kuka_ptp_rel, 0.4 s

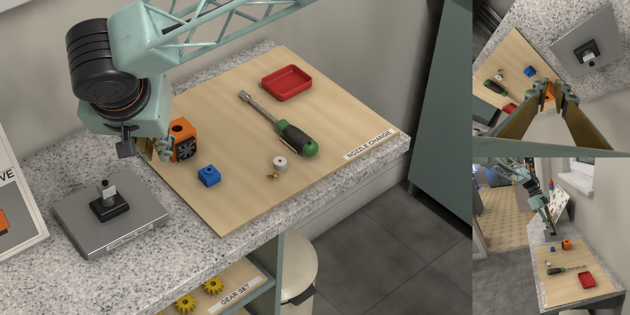R joints 43 56 65 -30 66 107, 635 -769 129, -36 -28 -89, 69 -72 -5, 17. Torso joints 146. Base. Camera 1123 78 1053, -44 -56 -70, -78 62 -1

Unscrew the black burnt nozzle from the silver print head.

PTP_REL {A1 2.28, A2 2.27, A3 -8.72, A4 12.53, A5 3.03, A6 18.01}
